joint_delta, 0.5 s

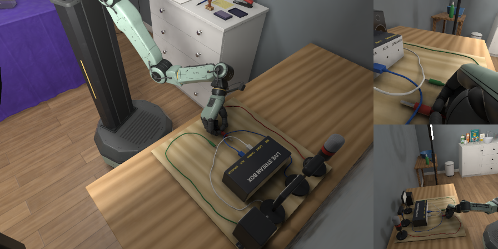R joints 1 28 89 -45 -100 105, 704 -171 767, 46 -17 -87, -36 -93 0, 0, tips 23 44 129, 25 64 131, 8 52 89, -13 49 79. Torso joints 464. Camera 868 -797 1577, -30 57 -77, 88 47 1

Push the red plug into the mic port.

R472536462491483518501t500505498i501493497m500500492r500500494
